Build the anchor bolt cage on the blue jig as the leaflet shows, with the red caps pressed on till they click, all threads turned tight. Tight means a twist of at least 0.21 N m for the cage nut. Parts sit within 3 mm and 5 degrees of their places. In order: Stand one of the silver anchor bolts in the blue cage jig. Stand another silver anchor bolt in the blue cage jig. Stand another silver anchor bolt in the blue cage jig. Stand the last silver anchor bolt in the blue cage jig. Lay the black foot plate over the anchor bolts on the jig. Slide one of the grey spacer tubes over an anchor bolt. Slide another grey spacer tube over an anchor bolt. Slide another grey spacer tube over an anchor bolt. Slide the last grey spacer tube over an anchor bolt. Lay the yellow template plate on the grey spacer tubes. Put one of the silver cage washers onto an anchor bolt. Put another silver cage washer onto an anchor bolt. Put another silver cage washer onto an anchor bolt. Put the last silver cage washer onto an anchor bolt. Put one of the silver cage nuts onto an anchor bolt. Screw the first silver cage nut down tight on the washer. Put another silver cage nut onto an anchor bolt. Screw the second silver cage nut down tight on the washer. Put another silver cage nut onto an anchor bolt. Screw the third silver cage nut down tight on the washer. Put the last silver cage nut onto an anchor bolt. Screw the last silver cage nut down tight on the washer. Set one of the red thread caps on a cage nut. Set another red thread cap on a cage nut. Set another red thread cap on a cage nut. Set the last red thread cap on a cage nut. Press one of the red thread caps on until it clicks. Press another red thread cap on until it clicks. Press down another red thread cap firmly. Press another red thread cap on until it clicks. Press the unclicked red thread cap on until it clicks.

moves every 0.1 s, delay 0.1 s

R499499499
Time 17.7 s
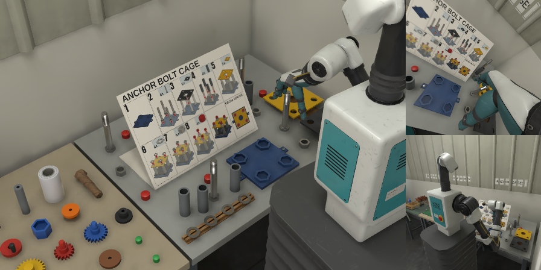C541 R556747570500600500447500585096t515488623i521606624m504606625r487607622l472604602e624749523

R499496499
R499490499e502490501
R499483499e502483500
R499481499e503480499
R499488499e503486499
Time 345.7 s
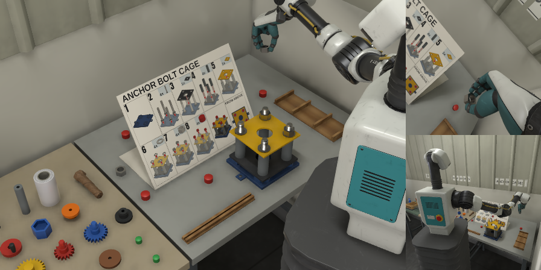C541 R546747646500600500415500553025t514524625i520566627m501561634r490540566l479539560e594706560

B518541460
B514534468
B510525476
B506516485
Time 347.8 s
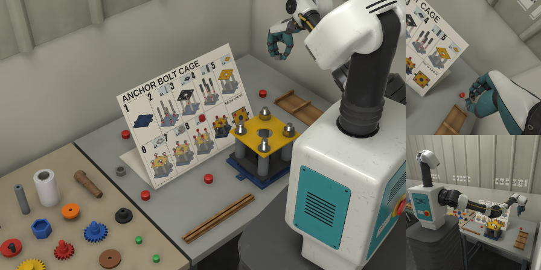C541 R555747635500600500423500564022t516529624i520569628m500564634r490540566l479539560e592706543

R478494457500483500500
R474497449500481500500
R471498445500479500500
R470498444500479501500
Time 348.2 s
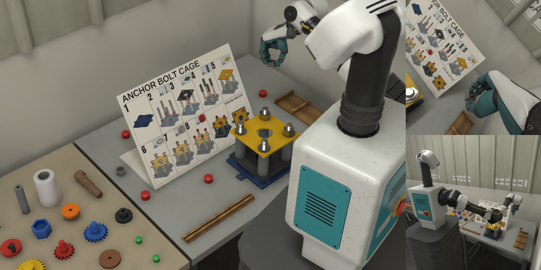C541 R546745618500600500411500545022t516529624i520569628m500564634r490540566l479539560e604712537

R470498444500478501500
R469499443499478500500
R469500444499478500500
R470505445499478500500
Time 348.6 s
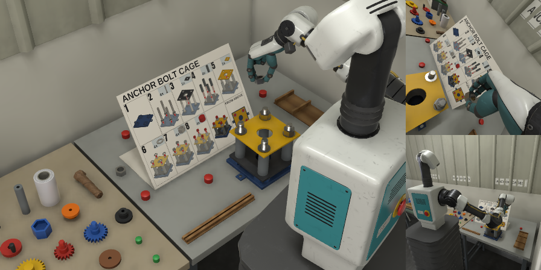C541 R535745597500600501402500518022t516529624i520569628m500564634r490540566l479539560e607716534

R471511448500479500500
R475518455500481500500
R480522464499483500500
R487523475499487500500
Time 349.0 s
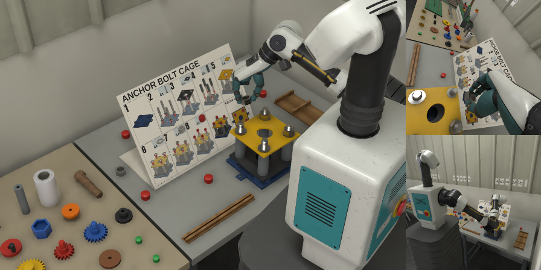C541 R526749580500600501400500493022t516529624i520569628m500564634r490540566l479539560e603723529

R491520484500491500500
R496513491500495500500
R498506496
R500501499
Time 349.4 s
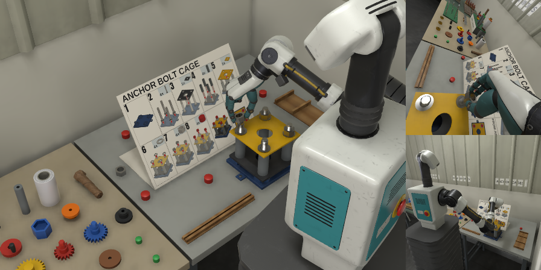C541 R522758573500600501402500480022t516529624i520569628m500564634r490540566l479539560e598729525

R500500499
hold
R500499499
hold
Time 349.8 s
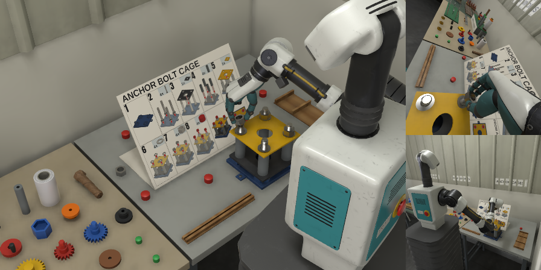C541 R522759573500600500402500479022t516529624i520569628m500564634r490540566l479539560e598729525

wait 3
R499499499
hold
hold
R500498499
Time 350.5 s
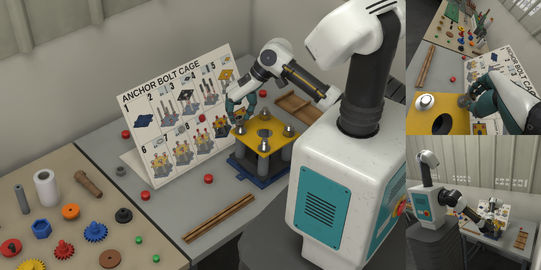C541 R522759573500600500402500479022t516529624i520569628m500564634r490540566l479539560e598729525

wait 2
R501498499502500503500
R502498498503500506500
R503498498504500509500
R503498497505500510500
R503499497505500510500
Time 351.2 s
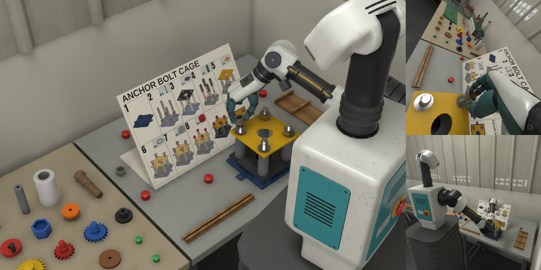C541 R522759573492600504402493479022t516529624i520569628m500564634r490540566l479539560e607727524

R503499497505500510500
R502499498505500510500
R502499498505500510500
R502499498504499509500
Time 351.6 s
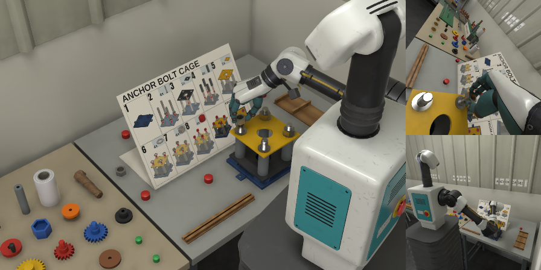C541 R523759573479597511404481478022t516529624i520569628m500564634r490540566l479539560e617722523

R501499498503500507500
R500499498502500504500
hold
R499498499
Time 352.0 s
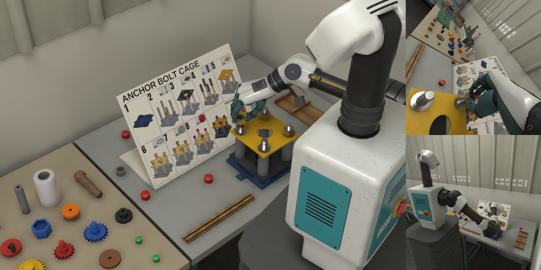C541 R523759573471595514406475477022t516529624i520569628m500564634r490540566l479539560e621720523

hold
hold
R500502499
R500505498
R500509498
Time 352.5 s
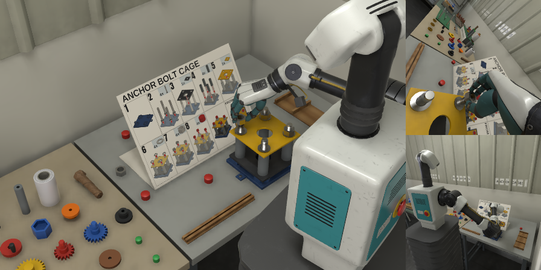C541 R523760573471595514406474477022t516529624i520569628m500564634r490540566l479539560e621721523

R499511499
R499512499t496500501
R499510499500501500500
R499506498500508500500t496501501
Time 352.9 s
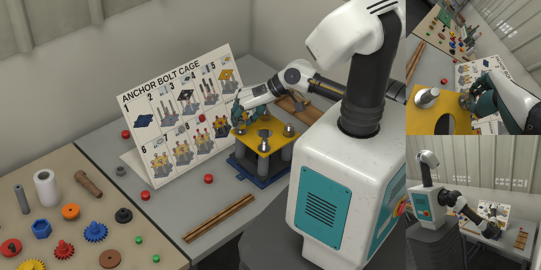C541 R523764573471595514406474477023t516528624i520568628m500564634r490540566l479539560e620723521

R499502498500516500500t497506500i500499500
R500501498500521500500t499511499
R499500498500522500500t501515497
R499500498500522500500
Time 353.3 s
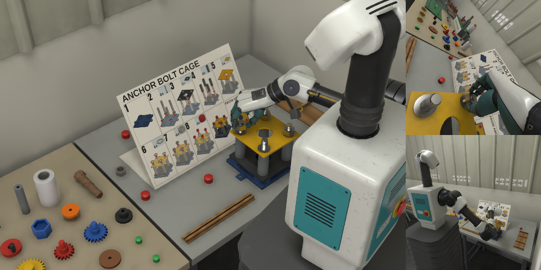C541 R523765572474594520403474496025t512526626i521567628m500563634r490540566l479539560e621728515

R498500498500523500500
R498500498500523500500t500505497
R498499498500523500500t501506495
R498499498501522500500t501508494
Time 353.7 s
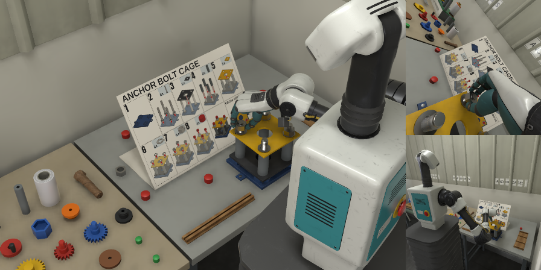C541 R523765572480594526407474524025t513526625i521568628m500564634r490540566l479539560e616737504

R498499498501522500500t502511494
R498499498500522500500t501512497
R498499498500523500500
R498499498500523499500
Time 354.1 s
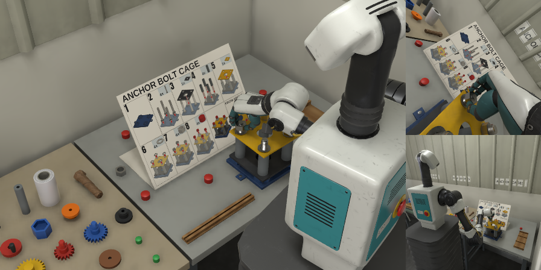C541 R522765572487594531415473546023t515528621i521568628m500564634r490540566l479539560e608744496

R498499499500523499500
R498499499500522500500
R498499499500522500500
R498499499500522500500
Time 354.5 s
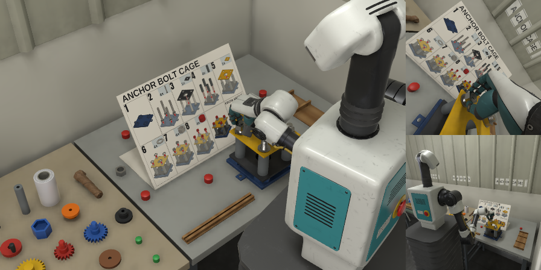C541 R522765572498594533435473571022t515529622i521569628m500564634r490540566l479539560e591750484

R498499499500522500500
R498499499500523500500
R498499500500523499500
R497499500500522499500
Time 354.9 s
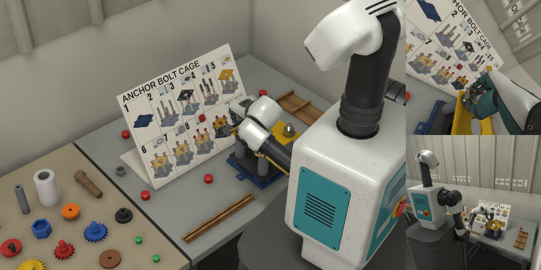C541 R522765572507594532459474587022t515529622i521569628m500564634r490540566l479539560e578751479

R498499500501521500500
R498499500501521500500
R499499500500520500500
R499499499500514500500
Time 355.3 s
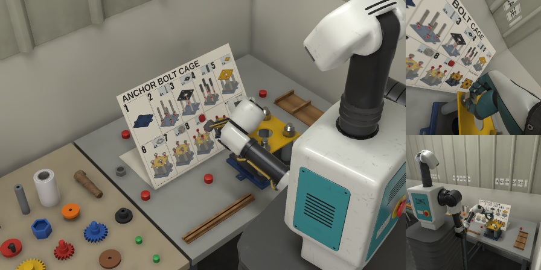C541 R521766573515594530482473595022t516529622i521569628m500564634r490540566l479539560e570750478

hold
R500499499
hold
hold
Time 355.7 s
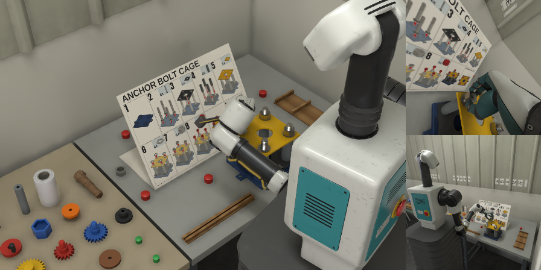C541 R521766573519594528494473596022t516529622i521569628m500564634r490540566l479539560e566749479

Rt500505499i500498500m501493498
Rt499500500i500499500m500499500
Rt500498500i499502500m499502500
R500499499499500500500t500496500i499504499m498504499
R500499499498500501500t500488501i499511498m499511496
R500498500496500503500t500475502i501518497m502526493
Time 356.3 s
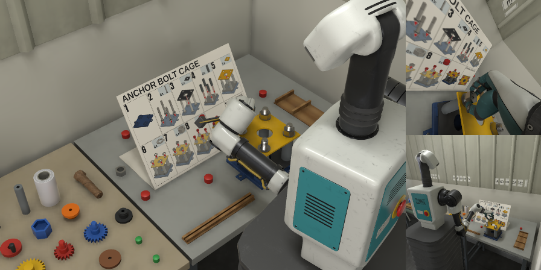C541 R521766573519595527493474596029t516526622i520572628m499568634r490540566l479539560e566749479

R501498500494500504500t500471502i502522497m503526493
R501498501492499506500t500482501i503513499m504517495
R501498501491499507500t500496499i502505500m505505497
R501498501490499507500t500504499i502499500m504499499
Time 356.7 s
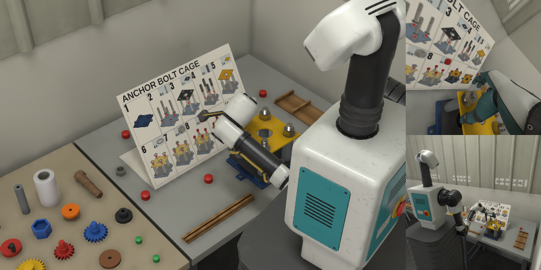C541 R522766573511598517494484599081t515498625i523594625m503594626r490540566l479539560e568749483

R501498501490499507500
R501499501490499507500m501499500
R501499500492499506500
R500499500494499504500
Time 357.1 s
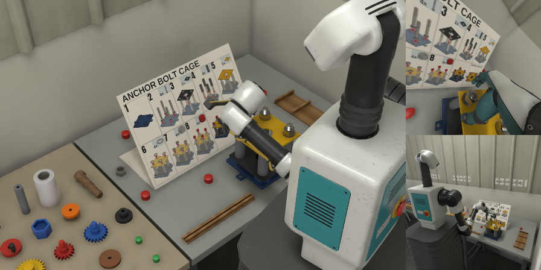C541 R522766573503600505494495600076t516502624i524592625m506593625r490540566l479539560e570748488

R500498500496500502500
R500498499498500501500
hold
R500499499
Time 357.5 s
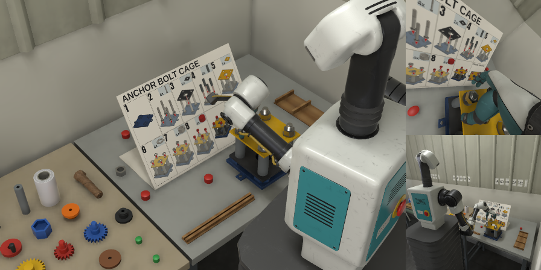C541 R522766573500600500494500600076t516502624i524592625m506593625r490540566l479539560e572748492

hold
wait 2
R500497505
R500496511
R499497515
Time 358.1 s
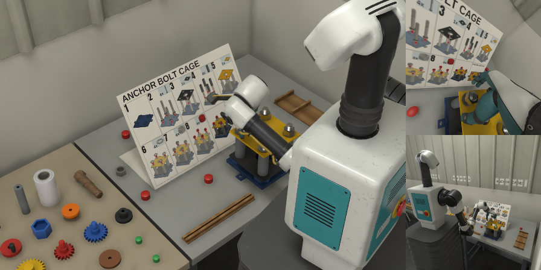C541 R522766575500600500494500600076t516502624i524592625m506593625r490540566l479539560e572747494

R498498515
R491499514
R484498514
R485499517
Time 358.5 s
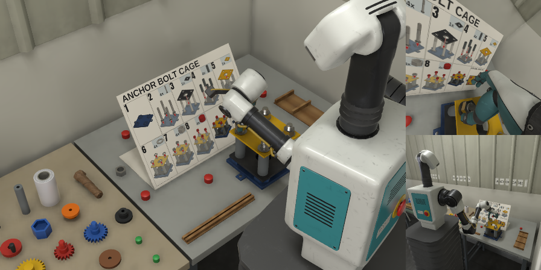C541 R520766580500600500494500600078t515500624i524592625m506593625r490540566l479539560e571746498

R494498521t499502501
R506498521t499503501
R516499516t498505501
R522499504t496505501
